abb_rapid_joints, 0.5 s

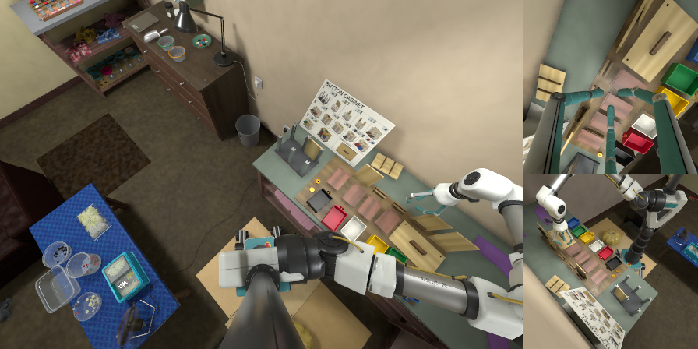R joints 46 129 -72 93 -63 67 14, 199 -713 199, 3 -3 -100, -64 77 -4, 32, tips 0 -22 200, 19 11 200, -20 11 200. Torso joints 352. Base. Camera 70 -28 1054, 36 -2 -93, -9 -100 -1
MoveAbsJ [45.6,129.1,-71.9,93.0,-62.7,66.7,13.8], vmax, fine, tool0;
g_MoveTo 31.9;
Set_thumb [0.0,-22.4,199.5];
Set_index [19.0,11.2,199.6];
Set_middle [-19.5,11.2,199.6];
Set_torso [352.0];
Set_base [0.0,0.0,0.0];

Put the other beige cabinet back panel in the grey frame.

MoveAbsJ [52.3,127.3,-83.4,73.8,-59.1,69.6,-6.9], vmax, fine, tool0;
g_MoveTo 31.5;
Set_thumb [0.0,-22.4,199.6];
Set_index [19.0,11.1,199.7];
Set_middle [-20.3,11.5,199.0];
Set_base [0.0,0.1,0.0];
